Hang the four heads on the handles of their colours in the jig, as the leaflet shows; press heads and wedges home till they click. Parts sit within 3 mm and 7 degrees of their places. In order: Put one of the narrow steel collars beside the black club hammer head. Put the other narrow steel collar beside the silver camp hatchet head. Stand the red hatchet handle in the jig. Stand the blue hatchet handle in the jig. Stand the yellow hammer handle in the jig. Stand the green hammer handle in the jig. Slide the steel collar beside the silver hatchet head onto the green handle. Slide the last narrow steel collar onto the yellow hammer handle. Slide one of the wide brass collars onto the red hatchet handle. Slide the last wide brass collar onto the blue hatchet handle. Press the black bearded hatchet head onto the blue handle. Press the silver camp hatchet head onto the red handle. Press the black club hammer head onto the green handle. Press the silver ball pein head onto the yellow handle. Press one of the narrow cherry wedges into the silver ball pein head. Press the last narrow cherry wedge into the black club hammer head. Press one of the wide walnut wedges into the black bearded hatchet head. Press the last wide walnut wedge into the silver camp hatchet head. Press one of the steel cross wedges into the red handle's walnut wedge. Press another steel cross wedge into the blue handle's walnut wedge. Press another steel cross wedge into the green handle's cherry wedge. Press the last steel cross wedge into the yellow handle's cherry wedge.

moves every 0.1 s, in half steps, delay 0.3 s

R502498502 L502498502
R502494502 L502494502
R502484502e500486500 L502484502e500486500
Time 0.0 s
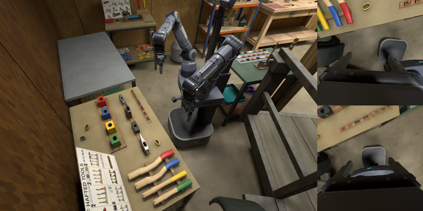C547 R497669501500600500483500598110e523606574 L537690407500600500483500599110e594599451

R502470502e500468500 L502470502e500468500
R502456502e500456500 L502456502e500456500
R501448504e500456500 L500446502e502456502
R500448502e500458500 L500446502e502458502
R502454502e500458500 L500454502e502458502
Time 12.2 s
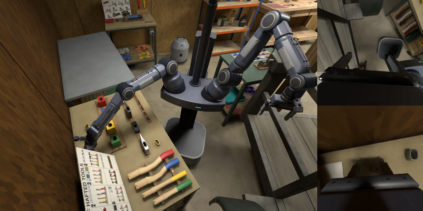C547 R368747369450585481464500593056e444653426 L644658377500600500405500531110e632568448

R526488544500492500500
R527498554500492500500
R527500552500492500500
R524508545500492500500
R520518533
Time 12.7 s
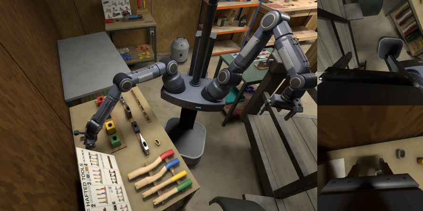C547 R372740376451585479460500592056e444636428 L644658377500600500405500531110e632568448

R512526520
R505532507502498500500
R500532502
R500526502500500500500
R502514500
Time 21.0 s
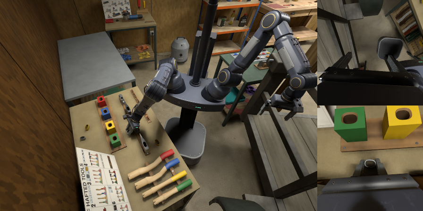C547 R436749410452585477454498589035e492631398 L644658377500600500405500531110e632568448

hold
hold
hold
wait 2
R500482500
R500464500
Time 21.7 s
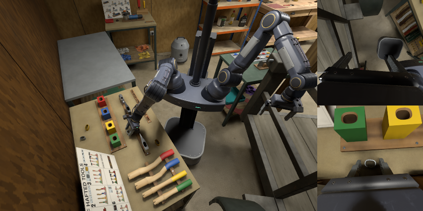C547 R436749410452585477454498589055e492631398 L644658377500600500405500531110e632568448

R498444500
R490428500
R471420499500502498500
R452424494499506496500
R425444490501508496500
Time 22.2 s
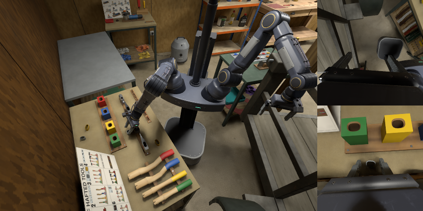C547 R435740410452585477454498589055e492624400 L644658377500600500405500531110e632568448

R407468488501508496500
R400494487501510496500
R400506487501510496500
R398512487501510496500
R398512487499510496500
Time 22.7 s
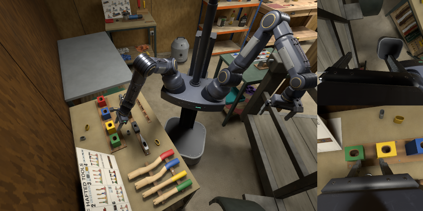C547 R415726407454587481460499591055e474604417 L644658377500600500405500531110e632568448

R400512485499510496500
R400510485501510496500
R400510487501510494500
R398512487499510494500e427564557
R400512487499510496500e439576545
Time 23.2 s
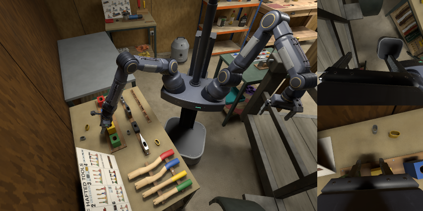C547 R388730403456589486468499595055e451612431 L644658377500600500405500531110e632568448

R400510487500510498500e452588526
R412510487500508498500
R427508488500506498500
R446506491500504498500
R464502494500504498500
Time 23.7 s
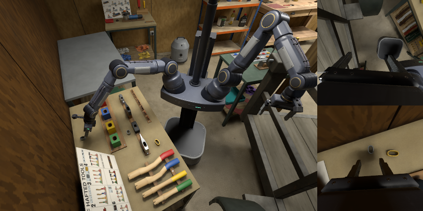C547 R363733400459591490477500597055e438628441 L644658377500600500405500531110e632568448

R483498497
hold
R500496500
hold
R500498500
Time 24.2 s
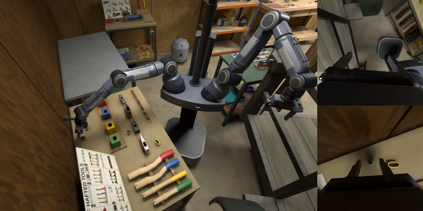C547 R353735399461592492480500598055e435645442 L644658377500600500405500531110e632568448

hold
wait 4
R504496501
hold
R502496502
hold
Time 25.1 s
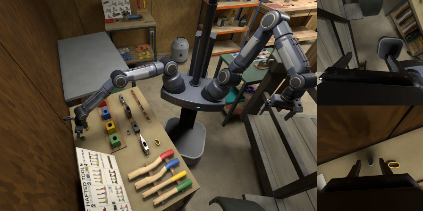C547 R352735399461592492480500598055e435645441 L644658377500600500405500531110e632568448

hold
R500512502500498500490
R500528500
R500538500
R500538500
R502538502
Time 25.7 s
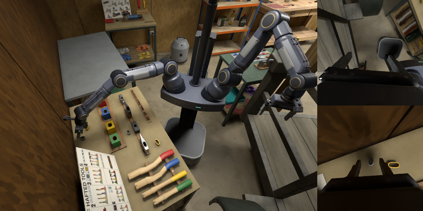C547 R353736399461592492479500598053e435648441 L644658377500600500405500531110e632568448

R502536502
R500528502
R502522502
R502512502
hold
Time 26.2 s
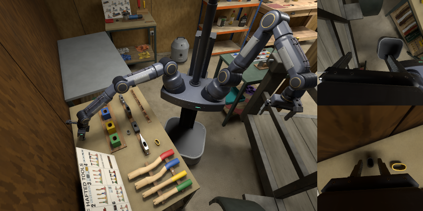C547 R352747399461592492479500598045e436660440 L644658377500600500405500531110e632568448

hold
hold
R502498500500500500460
R502498500500500500460
R502498502500500500460
hold
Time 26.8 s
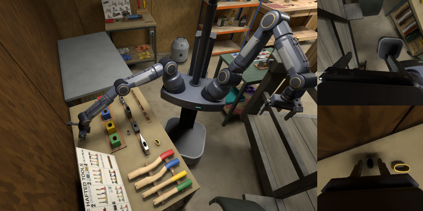C547 R352749399461592492479500598045e436662440 L644658377500600500405500531110e632568448

R500498502500500500466
hold
R502498502
hold
hold
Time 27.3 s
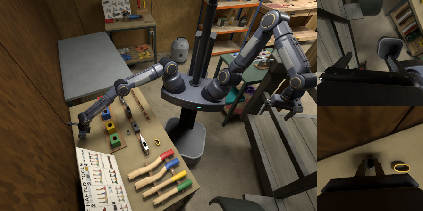C547 R352749399461592492479500598025e436663440 L644658377500600500405500531110e632568448

hold
hold
R504480501
R508462501500496502500
R528452497500488502500
R554460497500478500500
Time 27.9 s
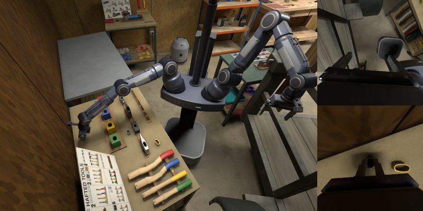C547 R353749399461592492479500598024e436660440 L644658377500600500405500531110e632568448

R574460495502472500500
R588458495502466500500
R594460494502462500500
R597460496502460500500
R598460493504462497500
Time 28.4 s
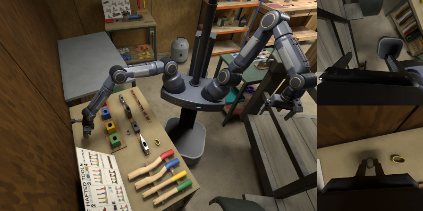C547 R367738397462591484460499591024e436632442 L644658377500600500405500531110e632568448

R596460494504462497500
R596462494502462500500
R596464494502462500500
R594468492502462500500
R588472493502462500500
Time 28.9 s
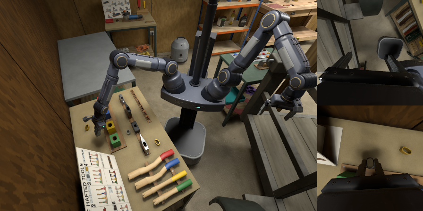C547 R392727395469592474430497571024e442611447 L644658377500600500405500531110e632568448

R584480494502462500500
R578486495502462498500
R572494496502462498500
R570502496500460498500
R564508493500462500500
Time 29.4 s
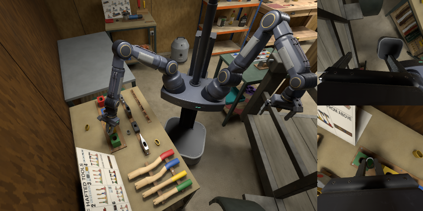C547 R415721393480592467410496543024e446601451 L644658377500600500405500531110e632568448

R560514494500462500500
R558520494500462498500
R552526495497462496500e467538522
R548532494497462496500e465548520
R546538494500462498500e466554514
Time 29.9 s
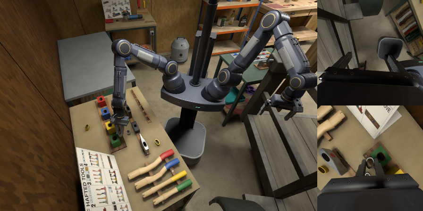C547 R432724391494592462400497508024e443603454 L644658377500600500405500531110e632568448

R542542495500464498500
R538544496498464498500
R532546497497466496500
R526546498498470498500
R520536499498476498500
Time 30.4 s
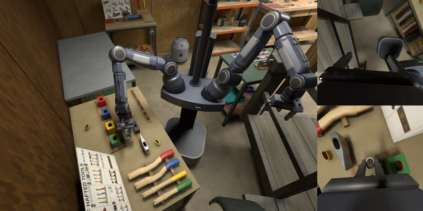C547 R444734389509592462404499474024e435618458 L644658377500600500405500531110e632568448

R516524499500482498500
R508512501
R504502501500498500500
hold
R500498502
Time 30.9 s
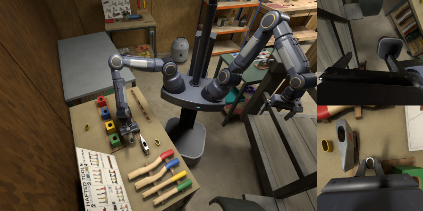C547 R448743388518591464410500455024e430631460 L644658377500600500405500531110e632568448

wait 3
R500514502500500502500
R498528502503500504500
R500528500
R500520500
R500510502
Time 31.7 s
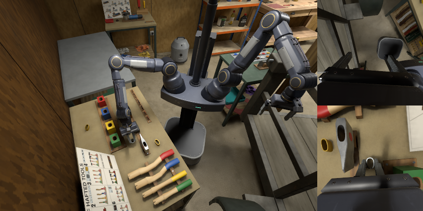C547 R449745388518592464411500455024e430632458 L644658377500600500405500531110e632568448

hold
hold
hold
R500500502500500500521
hold
hold
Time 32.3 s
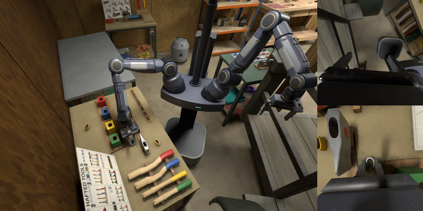C547 R448749388517592465411499455024e430634457 L644658377500600500405500531110e632568448

hold
hold
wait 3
R502480502500500500522
R500458502
R498436500500502500500
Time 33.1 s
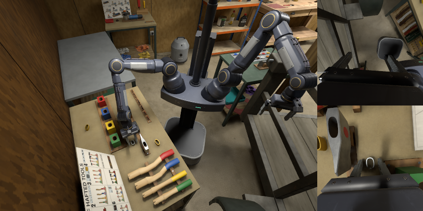C547 R448750388517592465410499455045e430634457 L644658377500600500405500531110e632568448

R496420503500504500500
R485406507502510500500
R469404511502518498500e512436549
R452416516502528498500e513446551
R443438520502534498500
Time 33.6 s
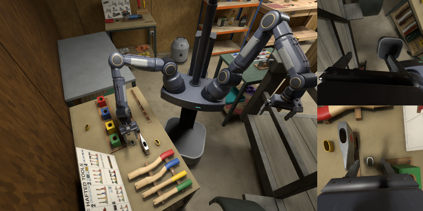C547 R447735388516592465409499457067e433621462 L644658377500600500405500531110e632568448

R437460521502536498500
R435478521502538500500
R435492523502538500500
R435498521502538500500
R435506523502538500500
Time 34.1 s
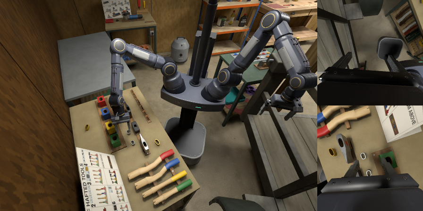C547 R433718393507593463401502485067e436609471 L644658377500600500405500531110e632568448

R433508524502538500500
R435512525502538498500
R435514523502538498500
R435514523504536499500
R435514523504538499500
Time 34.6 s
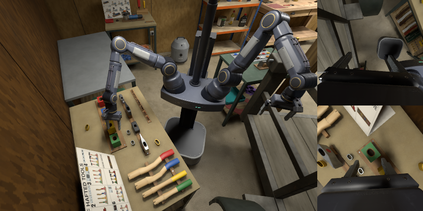C547 R415719399495593465402503520067e437609471 L644658377500600500405500531110e632568448

R437514525502538500500
R438514527502538500500
R435514525502538500500
R437514523502536500500e492522487
R437514525502538500500e492524487
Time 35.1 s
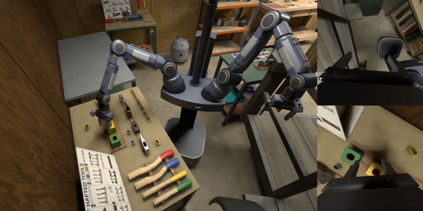C547 R398723405485594470415503553067e435612468 L644658377500600500405500531110e632568448

R438514527502538500500e491526485
R437514525502538500500e490530479
R437514525504538499500e490534477
R439514525504538499500
R438514527502536500500
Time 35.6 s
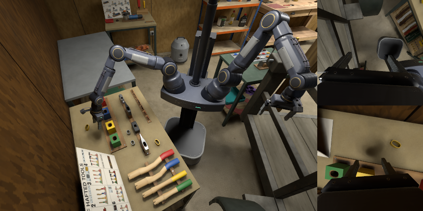C547 R380728412478595479439503579067e433618464 L644658377500600500405500531110e632568448

R436514527502538500500
R440512527502536500500
R447510521502532500500
R453510520502530500500
R466508514502522502500
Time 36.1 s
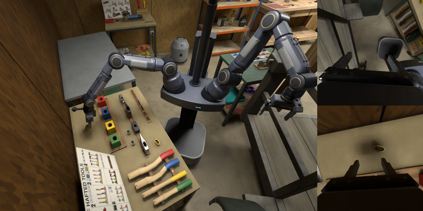C547 R363732419474596490470501595067e430630459 L644658377500600500405500531110e632568448

R477504510502514502500
R489500506500508500500
hold
hold
hold
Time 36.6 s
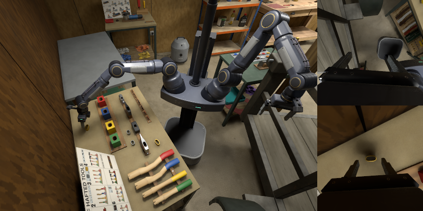C547 R354735423473596498490500600067e430639456 L644658377500600500405500531110e632568448

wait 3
R502512502
R502526502500502502500
R502538502
R500538500
R502540502
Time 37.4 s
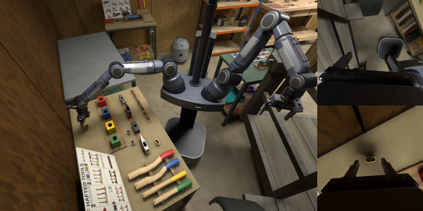C547 R353737423473596498491500600067e429642456 L644658377500600500405500531110e632568448

R502534502
R502528500
R502524500
R500512502
hold
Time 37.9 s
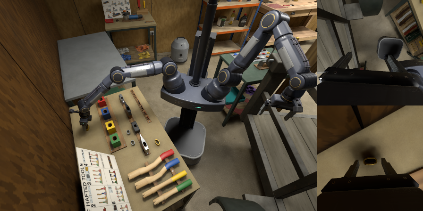C547 R353747423472596498492500600067e430651454 L644658377500600500405500531110e632568448

hold
hold
R502498500500500500460
R502498500500500500460
R502498500500500500460
hold
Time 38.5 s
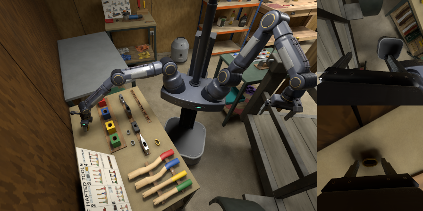C547 R353750423472596498492500600067e430653454 L644658377500600500405500531110e632568448

hold
R502498502500500500460
R502498502500500500460
R502498502500500500490
R502498502500500500490
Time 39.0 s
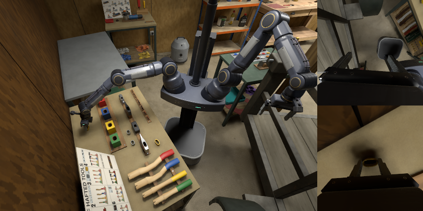C547 R353750423472596498492500600047e430653454 L644658377500600500405500531110e632568448

R502498502500500500490
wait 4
R502480502
R504458501500498500500
R512430500500492500500
R526418500500482500500
R540420499502472500500
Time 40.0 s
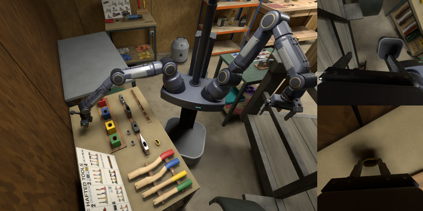C547 R354746423472596498491500600047e429648455 L644658377500600500405500531110e632568448

R551430499502464498500
R555444499502462498500e511426539
R555448501502462498500
R555450499504462497500
R557448498504460497500
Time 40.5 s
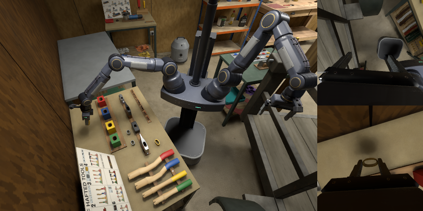C547 R364727422474596492466499594047e432624462 L644658377500600500405500531110e632568448

R557448498502460498500
R555450501502462498500
R555450501502462498500
R557450500502462498500
R557452500502462498500
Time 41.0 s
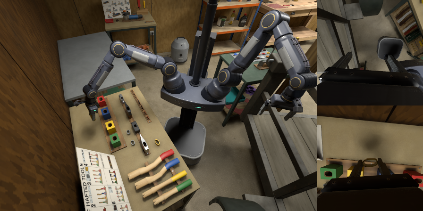C547 R377716422479597486438497578047e435611469 L644658377500600500405500531110e632568448

R557450500502462500500
R555448501502462500500
R555448501504462497500
R555450501504462497500
R557450500502460498500
